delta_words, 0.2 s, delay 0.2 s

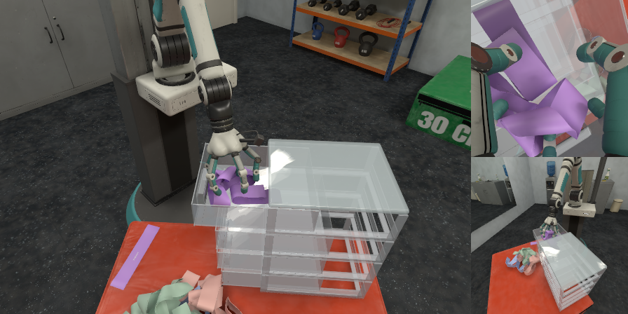R -4 626 627, 19 91 -36, -98 13 -18, 103, tips 0 -59 147, 56 -18 147, 34 47 147, -36 50 147, -59 -20 146. Camera 1464, 0 65 76, 100 0 0

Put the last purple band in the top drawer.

R left 1 up 34 away 1 tipnear 1 open 2t500498499i501499500m501502500r500499500l501501501
